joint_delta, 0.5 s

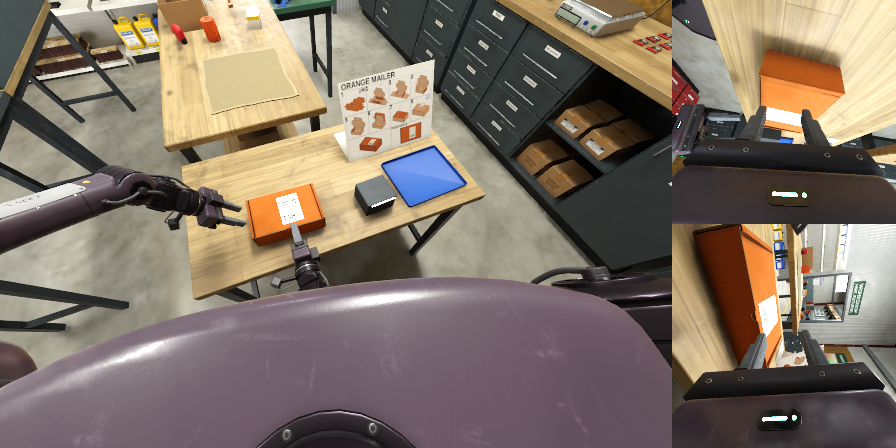R joints 10 9 -90 79 72 -15 112, 422 70 132, 97 18 -18, 17 3 98, 50. L joints 81 61 -113 89 -37 22 50, 498 241 150, 10 -55 -83, 96 28 -7, 50. Torso joints 873. Base. Head -9 63. Camera 117 -7 764, 45 -7 -89, -15 -99 0

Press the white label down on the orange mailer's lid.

R500500500499499500502500 L529560493472453570457500 B500500500
